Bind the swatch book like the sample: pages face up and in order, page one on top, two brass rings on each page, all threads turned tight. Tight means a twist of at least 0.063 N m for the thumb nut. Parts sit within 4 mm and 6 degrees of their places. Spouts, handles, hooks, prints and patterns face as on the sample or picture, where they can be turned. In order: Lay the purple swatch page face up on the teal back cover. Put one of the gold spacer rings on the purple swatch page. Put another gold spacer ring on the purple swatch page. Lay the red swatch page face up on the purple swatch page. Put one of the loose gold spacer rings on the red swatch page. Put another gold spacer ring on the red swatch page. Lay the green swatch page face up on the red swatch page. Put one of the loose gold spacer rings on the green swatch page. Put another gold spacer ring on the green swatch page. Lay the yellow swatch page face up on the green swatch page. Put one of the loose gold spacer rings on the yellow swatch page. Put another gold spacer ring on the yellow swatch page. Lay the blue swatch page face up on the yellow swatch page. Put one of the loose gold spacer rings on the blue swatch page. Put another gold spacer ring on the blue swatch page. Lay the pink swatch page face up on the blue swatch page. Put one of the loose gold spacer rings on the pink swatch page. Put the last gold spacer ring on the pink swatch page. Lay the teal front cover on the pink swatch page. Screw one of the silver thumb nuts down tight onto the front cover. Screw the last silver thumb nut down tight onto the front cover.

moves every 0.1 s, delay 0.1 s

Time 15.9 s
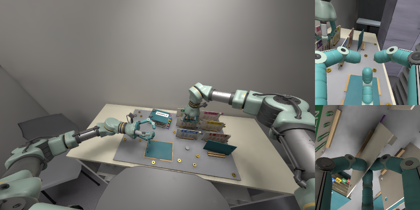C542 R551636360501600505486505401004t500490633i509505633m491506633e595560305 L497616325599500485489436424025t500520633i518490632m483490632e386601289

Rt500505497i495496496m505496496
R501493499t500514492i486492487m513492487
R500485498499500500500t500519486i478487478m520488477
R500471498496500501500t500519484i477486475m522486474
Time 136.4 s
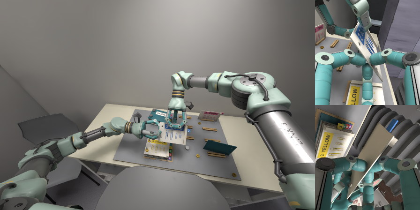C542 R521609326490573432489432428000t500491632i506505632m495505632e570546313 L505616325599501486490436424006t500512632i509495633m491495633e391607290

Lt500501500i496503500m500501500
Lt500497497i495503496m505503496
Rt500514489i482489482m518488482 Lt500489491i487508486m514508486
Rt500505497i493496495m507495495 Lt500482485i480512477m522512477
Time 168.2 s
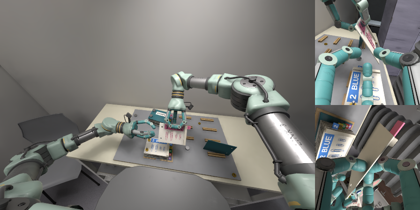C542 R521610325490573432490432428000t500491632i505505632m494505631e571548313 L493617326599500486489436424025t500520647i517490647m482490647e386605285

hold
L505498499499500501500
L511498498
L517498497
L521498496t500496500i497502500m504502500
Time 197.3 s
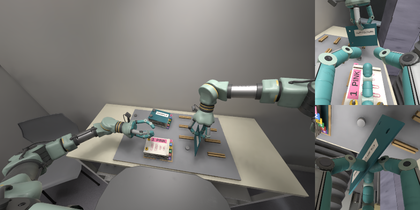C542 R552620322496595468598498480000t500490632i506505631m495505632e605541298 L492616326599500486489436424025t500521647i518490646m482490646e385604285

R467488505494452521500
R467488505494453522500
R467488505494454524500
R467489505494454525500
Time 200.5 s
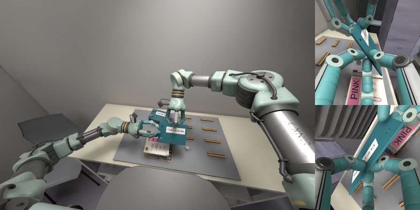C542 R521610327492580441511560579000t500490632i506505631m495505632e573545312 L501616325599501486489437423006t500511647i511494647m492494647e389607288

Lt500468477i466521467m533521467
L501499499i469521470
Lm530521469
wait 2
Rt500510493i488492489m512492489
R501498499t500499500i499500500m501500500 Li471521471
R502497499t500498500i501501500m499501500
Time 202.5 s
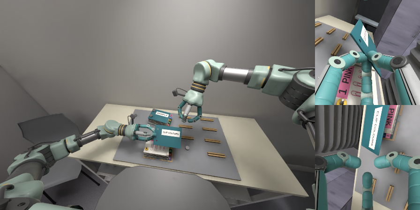C542 R534600328469587461549550572024t500480632i517510632m482510633e600539300 L494622324599501486492418444000t500507646i505495645m495495645e386606285

R557530474501539508500 L467534497457500506500
R558531474499539510500 L475528497465500505500
R558531474497538511500 L484522497474500504500
R558531474495537513500 L492512498485500502500
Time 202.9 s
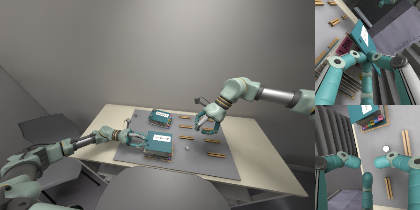C542 R551609321450584480570553547024t500480632i517510632m482510633e626549280 L483634324599500485498401487000t500507646i505495645m495495645e383605283

R557531474494536515500
R556531475493534516500 L499501499m528523470
R553530476492532517500
R544524481492525514500 Lt500470477i474523473
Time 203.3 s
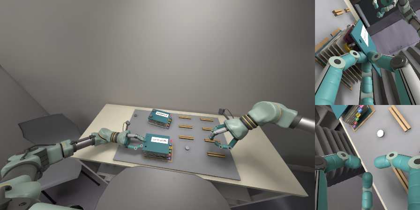C542 R568619314433574498574566514024t500480632i517510632m482510633e640560255 L481637324599500486500400500000t500507646i505495645m495495645e383605283

R533518486494518511500
R519510492496511507500
hold
hold
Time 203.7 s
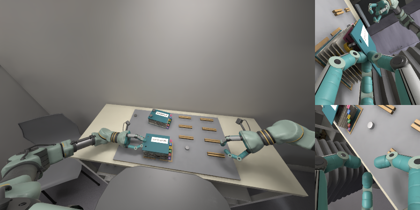C542 R580626310425565510565576493024t500480632i517510632m482510633e644564241 L481637324599500485500400500000t500507646i505495645m495495645e383605283

R500499498500500500500
L499499499
Li475524474m527523471
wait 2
L498499499
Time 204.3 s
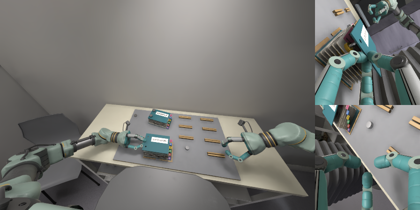C542 R581626310424564511563577491024t500480632i517510632m482510633e644564240 L481637324599500485500400500000t500507646i505495645m495495645e384605283

L498499500
hold
hold
hold
Li476524475m526523472
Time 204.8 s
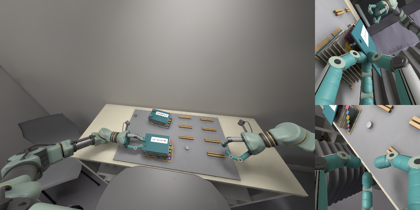C542 R580626310424564511564577491024t500480632i517510632m482510633e644564240 L481637324599500486500400500000t500507646i505495645m495495645e383605283

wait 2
L500500498500500501500
L502501498499500502500
L503502498
L502502498499500502500
L501502498500500503500
L500503499501500504500t500469476i477525476m526524472
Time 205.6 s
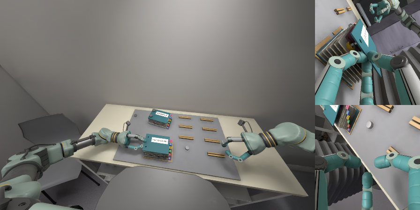C542 R580626310424564511564577491024t500480632i517510632m482510633e644564240 L481638324599501486502400501000t500508646i505495645m495495645e384605283

L500503499501500504500
L500503499501500503500
hold
hold
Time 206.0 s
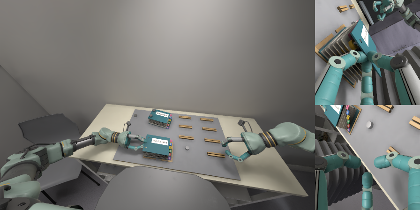C542 R580626310424564511564577491024t500480632i517510632m482510633e644564240 L482639324599505486506400500000t500508646i505495645m495495645e383604284

hold
hold
L499498499t500483490i486511490m515512489
L499497499t500499500i499500500m501500500
Lt500502500i501499500m499499500
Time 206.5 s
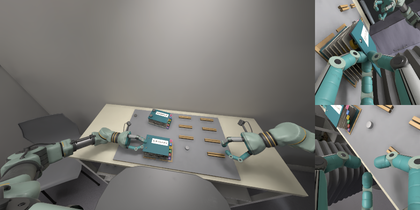C542 R580626310424564511564577491024t500480632i517510632m482510633e644564240 L482640324599506486506400500000t500508646i506495645m494495645e383604284

L499497500500500501500t500503499i502499499m498499499
L498499500500500502500t500503499i503499499m497499499
L497499500501500504500
L495500500501500506500
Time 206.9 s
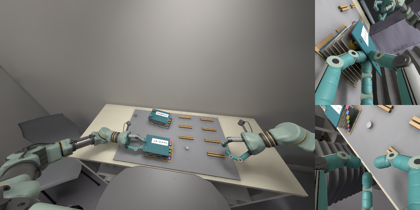C542 R580626310424564511564577491024t500480632i517510632m482510633e644564240 L481639324599507486507400500005t500512646i508493645m492493645e383603284

L493501500502500507500t500502500i502500500
L492501500502500509500i502500501m498500501
L492502500502500509500i502500501m498500501
L493501500501500508500i502500501m498500501
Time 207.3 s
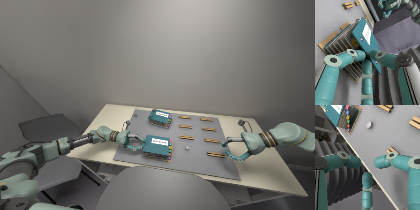C542 R580626310424564511564577491024t500480632i517510632m482510633e644564240 L480640324598514486514401498009t500514646i510493645m490493645e381601284

L494501500501500507500
L497501500
L499502499m499500500
L501503499
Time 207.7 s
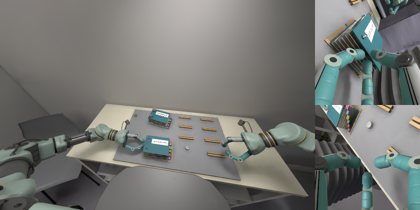C542 R580626310424564511564577491024t500480632i517510632m482510633e644564240 L478641324597522486522402497011t500514646i512493646m489493646e379597284

L502503499
hold
L500501499i501500501
L495499499
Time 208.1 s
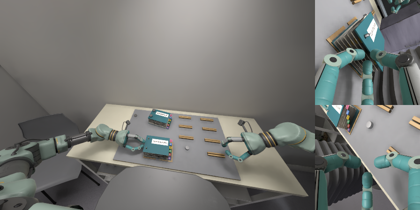C542 R580626310424564511564577491024t500480632i517510632m482510633e644564240 L478642324596523486523403497012t500514646i512493646m488493646e380598285

L488496501
L477489506500500497500
L468482511499500494500
L460474516499500490500
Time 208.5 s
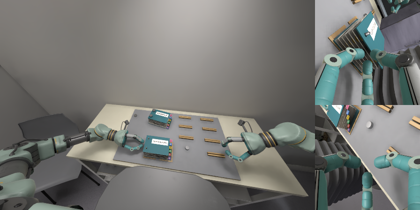C542 R580626310424564511563577491024t500480632i517510632m482510633e644564240 L475642325596522486522403497013t500514646i513493647m488493646e379597284

L456470519498500488500t500505501i504498500m496498501e494490500
L456467521498500487500t500506501i505497500m494497501
L459468521498500487500m495497500
L467473517499500489500t500503500
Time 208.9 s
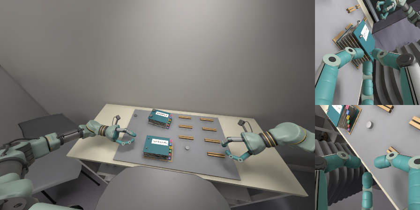C542 R581626310424564511564577491024t500480632i517510632m482510633e644564240 L463633330598511486511401499019t500518647i515492647m485492647e376594283

L476480512499500492500
L486488506500500495500
hold
L498497500
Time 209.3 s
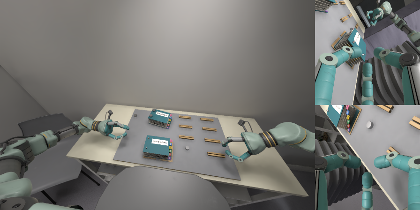C542 R581626310424564511564577491024t500480632i517510632m482510633e644564239 L454626335599501486501400500025t500521647i518490647m483490646e376593284

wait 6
L501499498
hold
hold
hold
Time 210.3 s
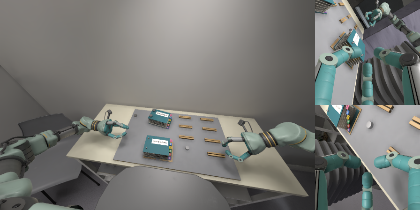C542 R581626310424564511564577491024t500480632i517510632m482510633e644564239 L454626335599500486500400500025t500521647i518490647m482490646e376593284

hold
Rt500497503i502501503m498501502
Rt500484511i514508511m487508510
Rt500463517i533519517m467519516
Rt500449512i546526512m454527512
Rt500455503i541523503m459524503
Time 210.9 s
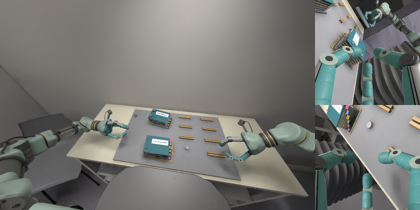C542 R581626310424564511564577491054t500464643i530517643m470517643e644564239 L454626335599500486500400500025t500521647i518490647m482490646e376593284

Rt500472497
Rm489506497
Rt500496499
Ri501501500
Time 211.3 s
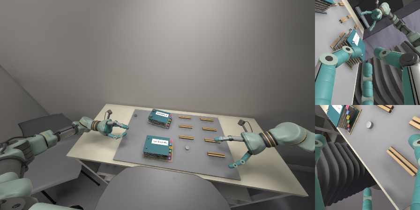C542 R581626310424564511564577491142t500419647i570540647m430540647e644564239 L454626335599501486500400500025t500521647i518490647m482490646e376593284

Lt500502500i502498500m498499501
Lt500516505i514492504m486492505
Lt500535506i533481505m467481506
Lt500548502i545474501m454474501
Lt500544496i541476496m459476496
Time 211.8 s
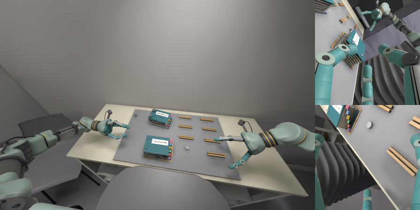C542 R581626310424564511564577491142t500418646i571541647m429541646e644564239 L454626335599501486500400500054t500536652i530483651m470483651e376593284

Lt500530494m474485494
Lt500516495
hold
hold
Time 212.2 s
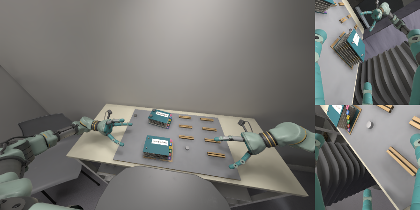C542 R581626310424564511564577491142t500418646i571541647m429541646e644564239 L454626335599501486500400500142t500581647i569460648m430460648e376593284

Lt500499500
Rt500508500i494496500m507496500 L500495499499500501500t500488500i494504499m506504499
R499499499t500513500i490494500m511494500 L500487499497500504500t500486500i490506499m510506499
Rt500512500i490495500m511494500 L503477499493500510500m509505499
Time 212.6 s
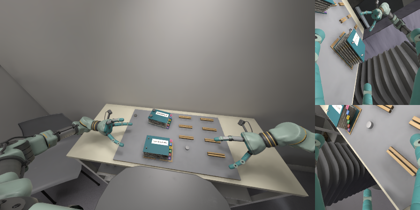C542 R581626310424564511564577491142t500418646i571541647m429541646e644564239 L454626335599501486501400500142t500582646i570459647m429459647e376593284

R498500499t500509500i491495499m510494500 L508466498489499517500t500492500i491505500m509505500
Rt500506500i491495499m510494500 L516461497485498523500t500494500i489506500m510506500
Rt500505500i491495500m510494500 L524463495483496527500t500495500i489506500m510506500
Rt500505500i490494500m510494500 L532470494482494528500t500495500i490506500m510506500
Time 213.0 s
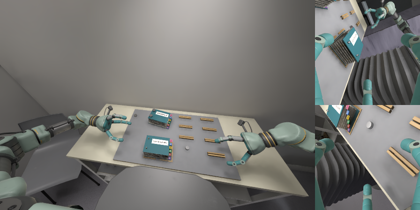C542 R580626310424564511564577491114t500434647i556533647m444532647e644564240 L456618335598514485515402510116t500566647i557467647m443467647e372584283

Rt500506500i489494500m510494500 L540480493482492529500t500494500i490506500m510506500
Rt500507500i490494500m510494500 L547489493483490529500t500493500i489506500m510506500
Rt500508500i490494500m510494500 L553498492483489529500t500492500i489506499m510506500e519478535
Rt500509500i490494500m510494500 L558504492484487529500t500491500i490506494m510506495
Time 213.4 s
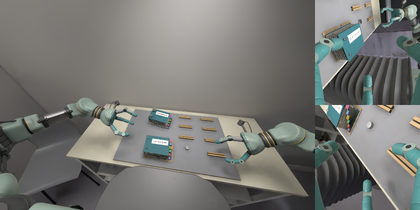C542 R580626310424564511564577491092t500441647i545526647m456525647e644564240 L467611333590540486543415530092t500559647i544475647m455474647e371575287

Rt500509500i490494500m510494500 L561509491485486529500t500491500i490506490m510506491
Rt500509500i490494500m511494500 L563512490486484528500t500491500i489506488m511506487
Rt500511500i489494500m511494500 L563513490487483528500t500489495i490506491m510506490
Rt500512500i489494500m511494500 L563514490488481528500t500488491i490506495m510505494
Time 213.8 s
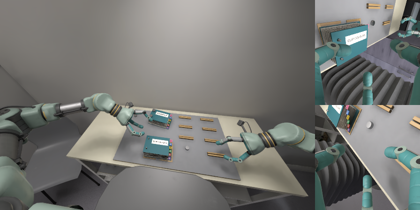C542 R580627310424564511564577491067t500452647i534519647m467519647e644564240 L485615331576564488561438549064t500548647i531482637m468482639e381569301

Rt500512500i489494500m511494500 L563514491489480528500t500488489m508504498
Rt500513500i489494500m511494500 L564515490491479528500t500488490m504502499
Rt500513500i489494500m511494500 L564515491492479528500t500490494m503502500
Rt500513500i489493500m511493500 L564515490494478528500t500493497
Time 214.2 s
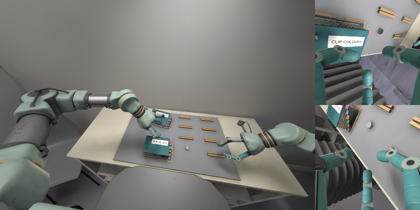C542 R580627310424564511564577491038t500466647i521512647m480512647e644564240 L504621328555583491564464568039t500533636i521488633m478487633e404562319

Rt500513500i493496500m505497500 L564516490495477528500t500495499e615480527
Rt500513499i495497499m505497499 L564519489497477527500t500505503i497501499m503501499e620483516
Rt500507499i496498498m504498498 L564524489499477527500t500499499i489506494m511506493
Rt500510495i484490491m517490491 L560532490500478525500t500497499i500500501m500500499
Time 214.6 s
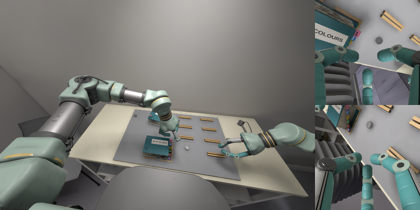C542 R580627309424564511563577491015t500480647i512507647m488507647e644564239 L521626326533594495555485582033t500526633i521488632m479488633e437556330

Rt500504500i498499500m501499500 L553542490501480522500i503499501m497499501
Rt500510496i489494493m511494493 L541546492502485517500i506497503
Rt500498502i502503502m497503502 L526542494502490510500t500499500
Rt500501500i497499499m502500499 L513530496
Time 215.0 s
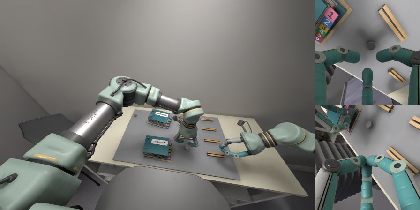C542 R579627309424564511563577491000t500490645i507503645m494503645e643564239 L540639323504600499535500594030t500524632i519489632m481489632e470558327

Rt500499500i498500500 L504517498501498502500
Ri499500500m501500500
Rt500508496i490495494m511495494
Rt500514492i482490487m518490487
